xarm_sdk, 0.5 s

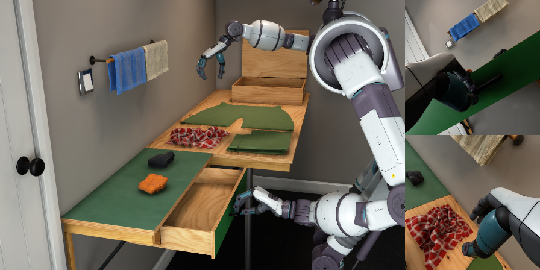R 676 -465 1090, -1 0 -100, 91 42 -1, 60, tips 21 17 153, 30 98 154, 6 98 154. L 399 178 708, 81 -4 -58, -58 4 -82, 0, tips 23 -49 152, 32 -64 154, 6 -63 152. Base. Camera 105 1658 1491, 27 -91 -31, -96 -28 -2
right.set_servo_cartesian([675.7, -465.1, 1089.9, -179.6, -0.1, 115.1])
right.set_gripper_position(432)
right.move_thumb(21.3, 17.2, 153.2)
right.move_index(29.7, 97.9, 154.2)
right.move_middle(6.1, 98.2, 154.1)
left.set_servo_cartesian([399.1, 177.7, 708.1, -125.4, 0.4, -93.0])
left.set_gripper_position(0)
left.move_thumb(22.7, -49.2, 152.2)
left.move_index(31.7, -64.3, 154.1)
left.move_middle(6.2, -62.8, 152.1)
base.move(0.0, 0.0, 0.0)

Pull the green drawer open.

right.set_servo_cartesian([675.0, -465.4, 1090.5, -179.6, -0.1, 115.1])
right.set_gripper_position(430)
right.move_thumb(21.4, 17.0, 153.0)
right.move_index(29.4, 98.1, 154.2)
right.move_middle(6.1, 98.0, 154.1)
left.set_servo_cartesian([382.9, 176.8, 713.0, -125.3, 0.6, -93.1])
left.move_thumb(25.7, -79.4, 138.4)
left.move_index(28.4, -43.6, 144.1)
left.move_middle(6.8, -57.3, 148.4)
base.move(-0.1, 0.0, 0.0)
